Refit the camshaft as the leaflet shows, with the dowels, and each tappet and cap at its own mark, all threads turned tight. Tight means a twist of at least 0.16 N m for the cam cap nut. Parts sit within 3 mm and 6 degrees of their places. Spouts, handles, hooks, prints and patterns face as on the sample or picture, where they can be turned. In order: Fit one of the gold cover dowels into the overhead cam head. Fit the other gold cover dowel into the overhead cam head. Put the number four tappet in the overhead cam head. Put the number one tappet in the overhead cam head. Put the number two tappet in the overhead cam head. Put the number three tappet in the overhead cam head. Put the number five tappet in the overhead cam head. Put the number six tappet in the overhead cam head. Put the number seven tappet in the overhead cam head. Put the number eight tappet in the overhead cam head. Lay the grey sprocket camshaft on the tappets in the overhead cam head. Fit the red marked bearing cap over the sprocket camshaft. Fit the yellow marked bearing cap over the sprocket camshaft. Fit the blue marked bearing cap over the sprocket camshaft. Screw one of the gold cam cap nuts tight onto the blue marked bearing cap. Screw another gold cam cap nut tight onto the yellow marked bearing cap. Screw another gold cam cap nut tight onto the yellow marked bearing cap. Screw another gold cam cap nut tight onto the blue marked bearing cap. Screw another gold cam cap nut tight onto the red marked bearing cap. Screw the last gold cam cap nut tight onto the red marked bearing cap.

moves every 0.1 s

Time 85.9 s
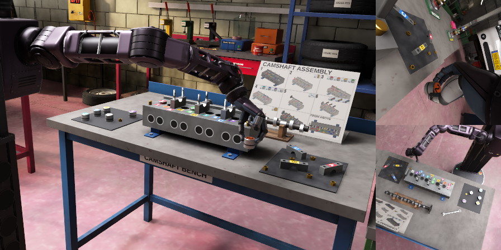C518 R548583487490593464596500473024t513519605i521556606m505557605r492535547l482535543e475521473

R489476514500494500500
R480473525500489500500
R471474539500482500500e492474493
R465476548500477500500e491466497
R460479554500473500500e492467501
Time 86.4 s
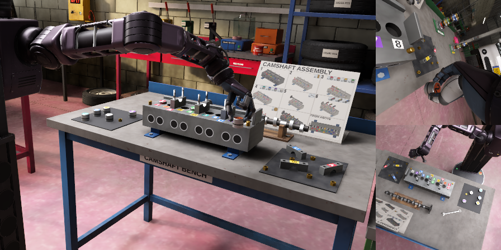C518 R539571501499593463600500495024t513519605i521556606m505557605r492535547l482535543e472511469

R458482556500472500500t502527490r499501499e493473503
R458484557500471501500e496484503
R458485557501472501500e499492504
R458485557501472501500e501493508
R458486556500471501500e504497511
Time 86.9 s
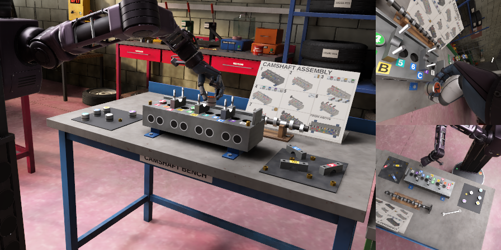C518 R519563529516593466591499542024t513519604i521556606m505557605r491536547l482535543e470502471

R458485557500471501500e505495515
R458485557500471501500e506496517
R457486557501471501500e508501522
R458486557501471500500e508501525
R459486556501473500500e505490531
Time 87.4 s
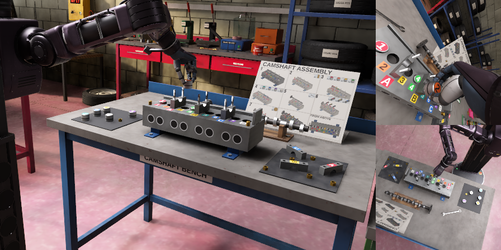C518 R500555556530593477561500579024t513519604i521556606m505557605r491536547l482535543e473501481

R460491554500475500500e501481536
R468513542500482501500e502489534
R479537529501489501500
R491549514501495501500
R497548505
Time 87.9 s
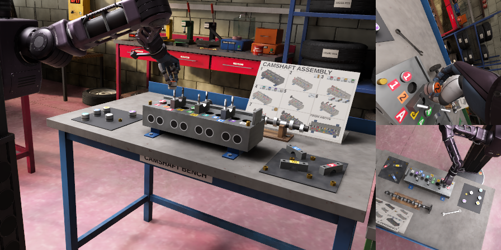C518 R487565575535592485537501593024t513519604i521556606m505557605r491536547l482535543e475498497

R499536500
R498525499
R498513500
hold
hold
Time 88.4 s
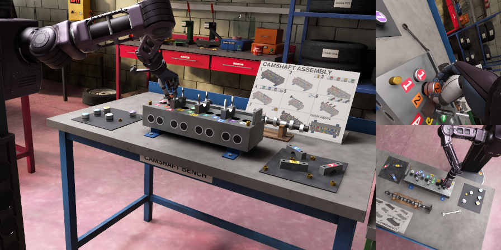C518 R487576575535593486537500593024t513519604i521556606m505557605r491536547l482535543e477503501

hold
R499500500
R498502500501499500500
R498504500
R498505499501499499500
R499504500
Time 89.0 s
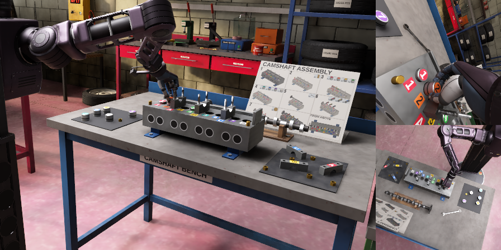C518 R487578575535593488536499593024t513519604i521556606m505557605r491536547l482535543e478504500

R499504500
R499505500
R499505500
R499506500
hold
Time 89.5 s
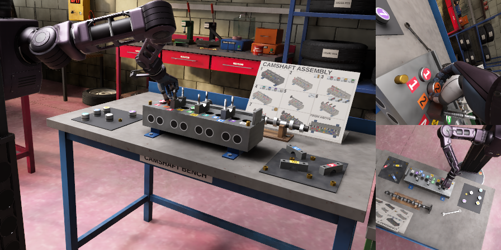C518 R487580575535593488536499593024t513519604i521556606m505557605r491536547l482535543e478506501

hold
hold
Rt501515497i499492498m500493498
Rt500501500i500499500m500499500
Rt500498500i500502500m500502500
Rt500497500i500504500m500504500
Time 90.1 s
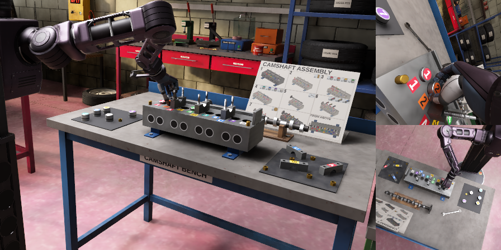C518 R487580575535593488536499593027t513517605i521557606m505558606r491536547l482535543e478506501

R499498500t500493499i500510499m500509499r500500501l500500501
R499496500t500492499i499511499m500509499r500499503l500500503
R499491500t500496500i499507500m500506500r500498506l500499503
R499486499i499502500m500502500r500499504l501498505
R499480500l500499503
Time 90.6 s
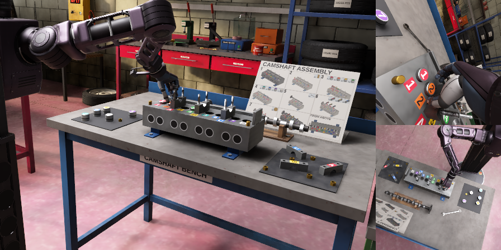C518 R487577575535593488536499593044t513511604i520567605m505567605r491534551l482534546e478504500

R498476500t500501500m500499500r500500502l500500502
R498470500l500500501
R499468500l501500501
R499470500r500500502
R499477500l501500501
